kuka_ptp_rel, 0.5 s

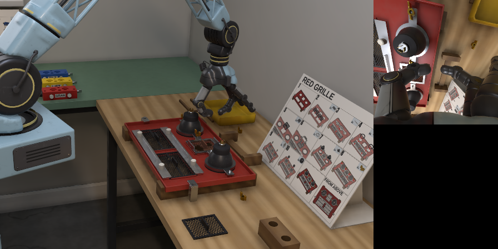R joints 1 40 4 99 -5 40 17, 752 20 71, 2 -1 -100, 98 -19 2, 20, tips 0 -23 158, 30 124 157, 0 21 161, -30 125 157. Torso joints 489. Camera -332 -1118 728, 59 70 -41, 78 -62 6

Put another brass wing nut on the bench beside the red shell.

PTP_REL {A1 1.20, A2 -4.23, A3 0.67, A4 10.77, A5 -0.76, A6 -6.10, A7 -2.47}
GRIP(20.7)
